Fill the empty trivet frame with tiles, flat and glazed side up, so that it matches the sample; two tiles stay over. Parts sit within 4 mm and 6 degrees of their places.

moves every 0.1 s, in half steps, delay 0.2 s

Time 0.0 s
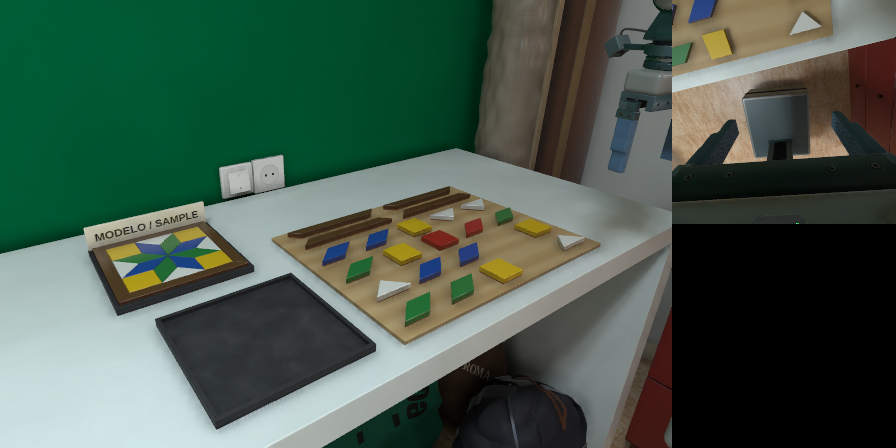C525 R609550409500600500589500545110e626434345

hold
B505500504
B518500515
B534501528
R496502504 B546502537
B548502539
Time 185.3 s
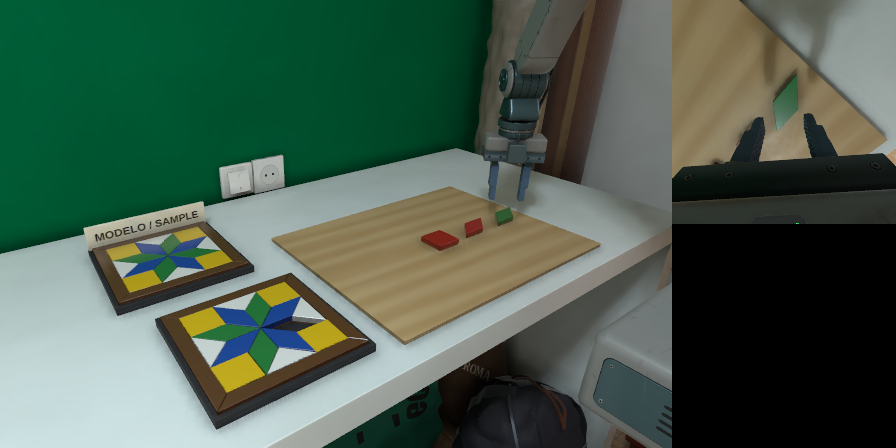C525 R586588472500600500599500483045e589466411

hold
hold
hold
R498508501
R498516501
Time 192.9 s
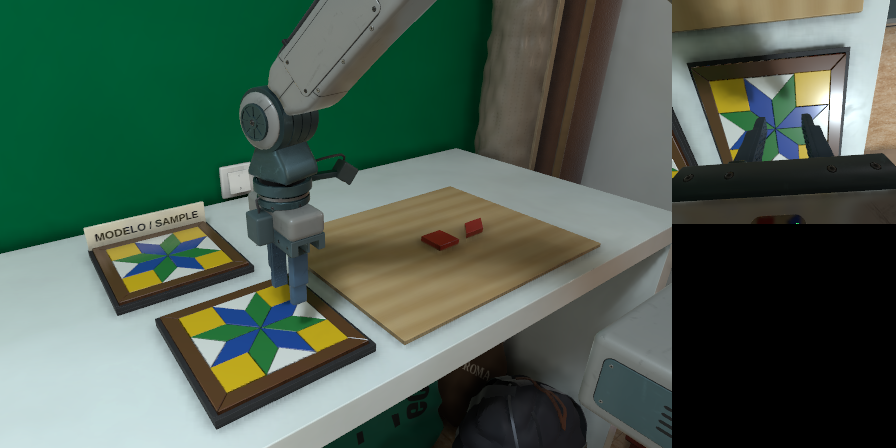C525 R482582379500600500557500418040e541471339

R443444474500500500530
R451454477
R461462483
R469470487
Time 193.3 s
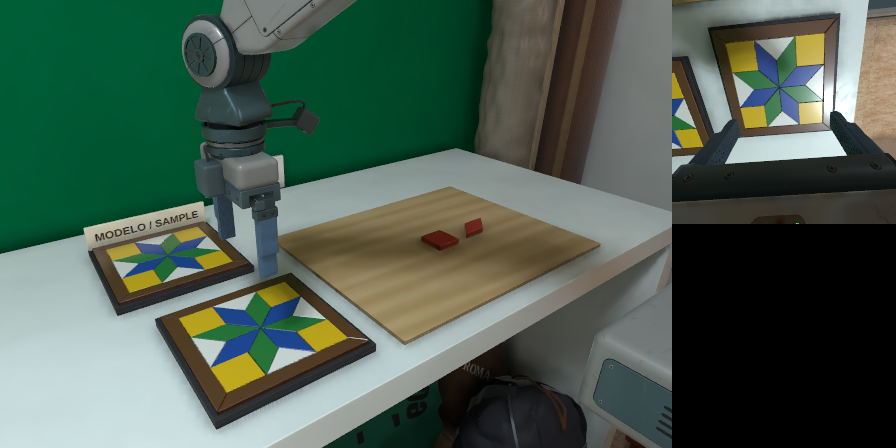C525 R469565373500600500557500418110e541472337

R480482491
R488490494
R495494497
hold
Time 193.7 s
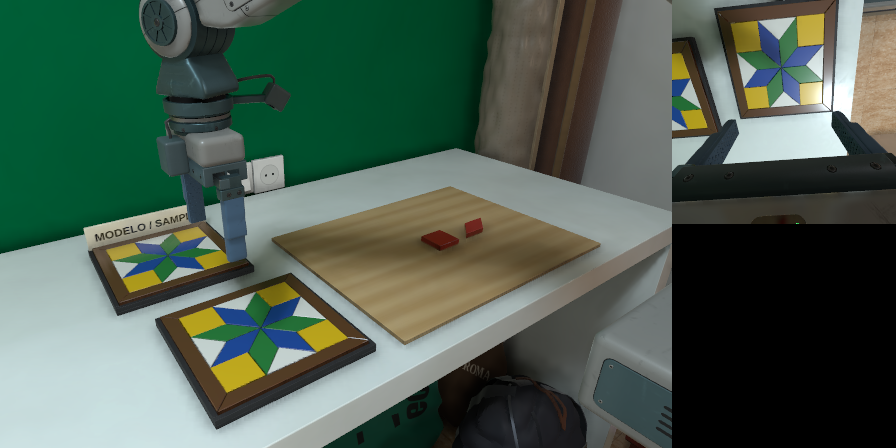C525 R463560370500600500557500418110e540473337

hold
hold
hold
hold
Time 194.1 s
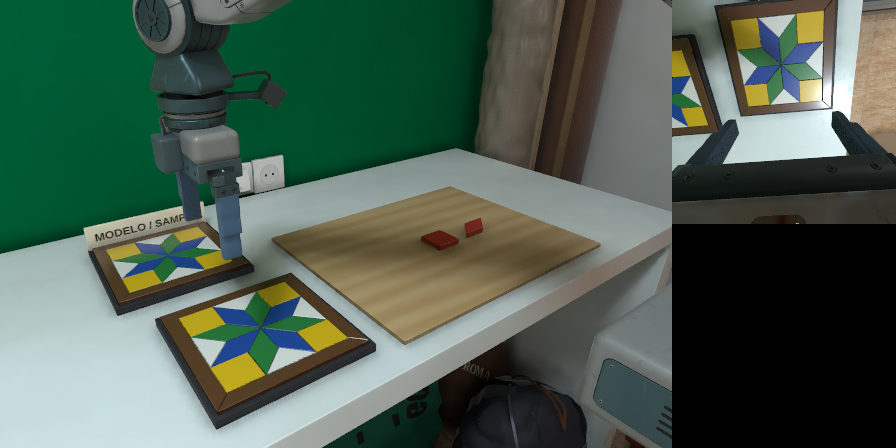C525 R463559369500600500557500418110e540473337

hold
hold
hold
hold
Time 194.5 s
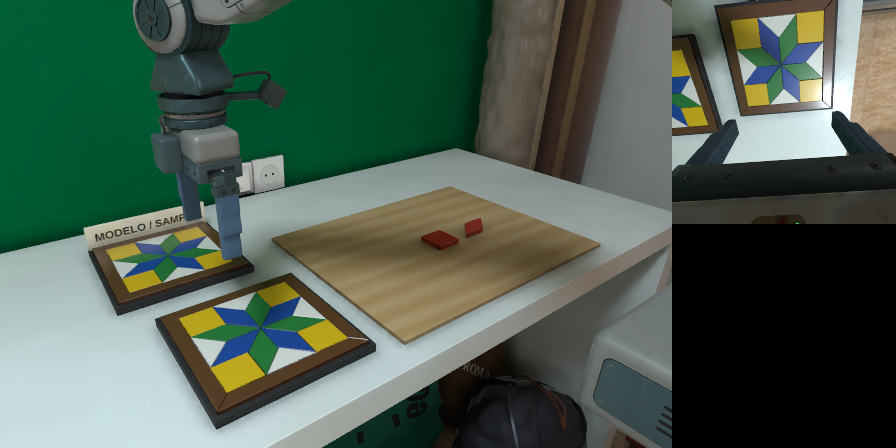C525 R463559369500600500557500418110e540473337

hold
hold
hold
hold
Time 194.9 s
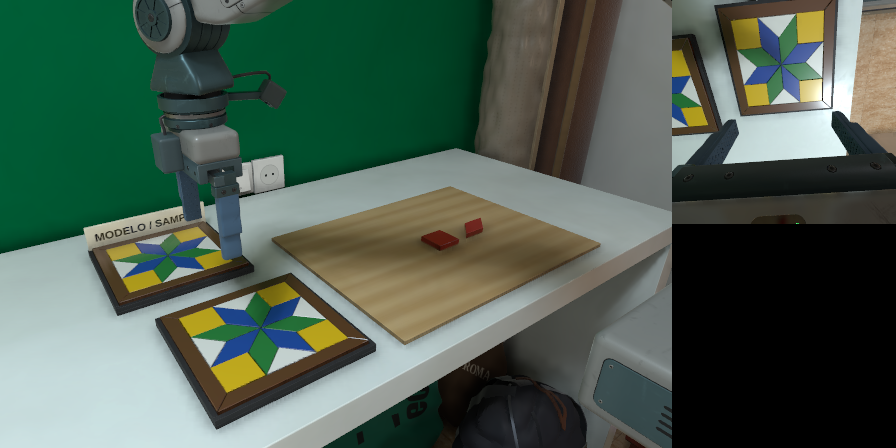C525 R463559369500600500557500418110e540473337

done
